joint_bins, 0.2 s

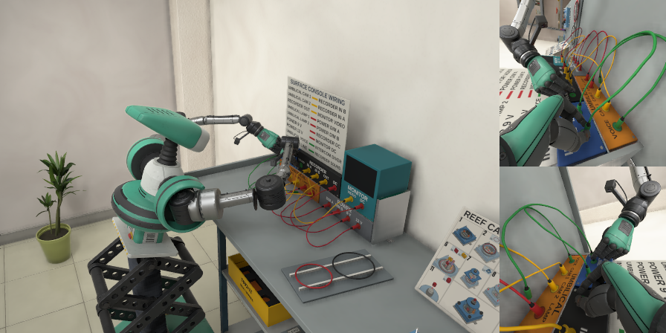R joints 119 32 -90 83 100 -47 -54, 675 -9 133, 61 1 -79, -3 100 -1, 0, tips 15 39 124, 17 55 125, 6 44 71, -10 41 63, -21 39 57. L joints 123 51 -97 92 111 -41 -70, 676 128 132, 69 -2 -72, 3 100 0, 0, tips 14 -37 124, 16 -57 125, 6 -45 63, -10 -43 56, -22 -42 51. Torso joints 129. Base. Camera -303 -1444 948, 42 80 -43, 89 -46 0

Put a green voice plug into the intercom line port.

128 128 128 128 128 128 128 32 129 125 128 128 130 128 128 128 130 128 128 130 128 128 129 128 128 128 128 128 128 128 0 127 136 130 127 120 130 128 128 128 128 128 128 128 128 128 128 128 128 128
